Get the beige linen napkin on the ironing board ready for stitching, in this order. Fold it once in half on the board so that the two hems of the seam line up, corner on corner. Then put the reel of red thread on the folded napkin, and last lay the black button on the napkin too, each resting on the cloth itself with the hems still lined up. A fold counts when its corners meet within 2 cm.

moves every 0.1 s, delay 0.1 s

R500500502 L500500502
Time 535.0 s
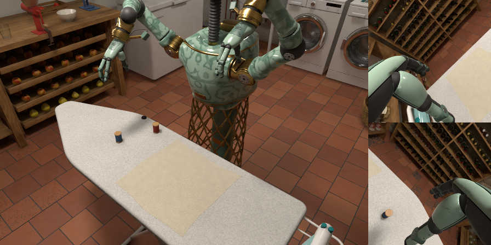C537 R440617476500600500435500424081t513490603i518589604m503590605e453581550 L531586427500600500565500576081t513510603i518411604m503411605e582584454

R500498502 L500498502
R500492502e500492498 L500492502e498492499
R501484501e499484498 L500484502e499484499
R501478502e499480497 L501478502e498478499
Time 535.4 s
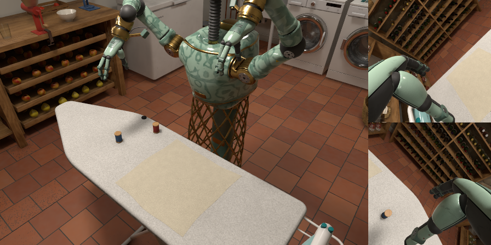C537 R440614476500600500435500424081t513490603i518589604m503590605e453579550 L531584427500600500565500576081t513510603i518411604m503411605e581582454

R500474502e501478497 L501474502e495476501
R500476502e501479497 L500476502e496477500
R500479502e500480497 L499479501e497479499
R500482501e499481498 L500481501e498480499
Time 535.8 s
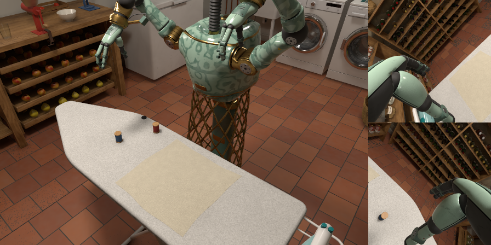C537 R441603477500600500435500424081t513490603i518589604m503590605e453570550 L531573428500600500565500576081t513510603i518411604m503411605e581572454

R500482501e499481498 L500481502e499480499
R500480502e499480498 L500480502e499480499
R500479502e499480498 L500479502e498479499
R500483502e499481498 L500482502e500481498
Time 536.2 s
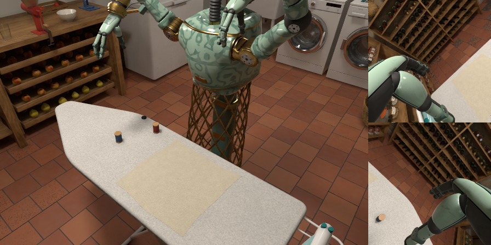C537 R440594476500600500435500424081t513490603i518589604m503590605e453561550 L531564427500600500565500576081t513510603i518411604m503411605e581563454

R500490502e498485498 L500489502e502487497
hold
hold
hold
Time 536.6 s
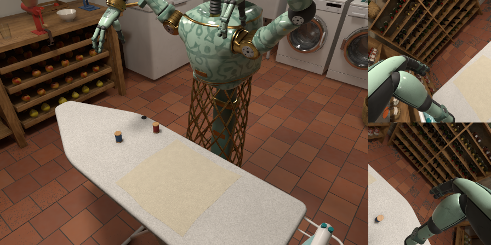C537 R440591477500600500435500424081t513490603i518589604m503590605e453554550 L531560427500600500565500576081t513510603i518411604m503411605e582557454

hold
R501499502
L500505503t500494501i500506501m500507500
L498518504t500488501i500512501m500512500
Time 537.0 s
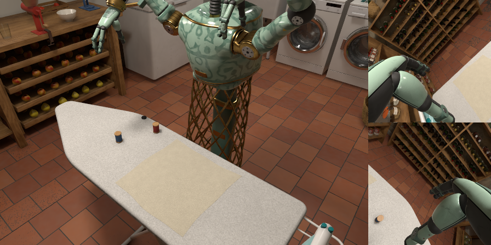C537 R440591476500600500435500424081t513490603i518589604m503590605e453554550 L531561427500600500565500576081t513510603i518411604m503411605e582558454

L496532504501500499500t500488501i500513501m500512500
L495542504t500488500i500511500m500512500
L495547504t500489500i500511500m500512500
L494548505501500500500t500496500i500501500m500504500
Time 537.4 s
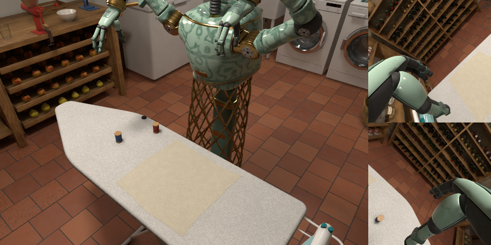C537 R440591476500600500435500424081t513490603i518589604m503590605e453554550 L529576428501600501565499576056t513495605i518427606m504426605e587564450

L493548506502500499500t500489499i500506499m500503499
L494547506t500496500i500504500m500504500
L494547506t500497500
L493548506501500499500t500492499i500506500m500504500
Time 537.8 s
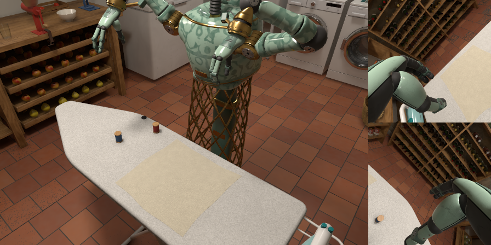C537 R441591476500600500435500424081t513490603i518589604m503590605e453554550 L526598430502600502565497576042t513487604i518433605m504432605e592574447

L493548506t500499500i500501500m500501500
L493548505501500500500t500501500
L494548505501500500500
L494548505501500499500
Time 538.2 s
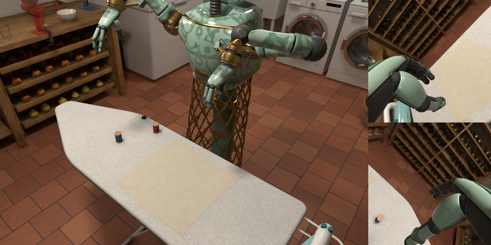C537 R441591476500600500435500424081t513490603i518589604m503590605e453554550 L523619432503600504565495576038t513485604i518435605m504434605e593581445

L494548505
L494547506
L493547506501500500500
L493548505501500499500
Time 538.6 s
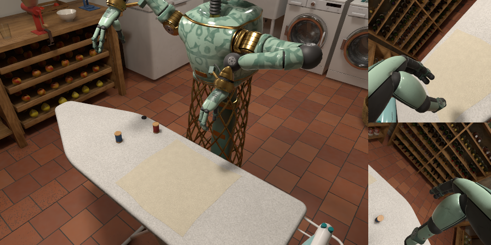C537 R441591476500600500435500424081t513490603i518589604m503590605e453554550 L520641434504600505565493576039t513486604i518435605m504434605e589585442

L494548504e477514487
L494548504500500500500e477519488
L495546505501500500500e476519490
L496542504e477518492
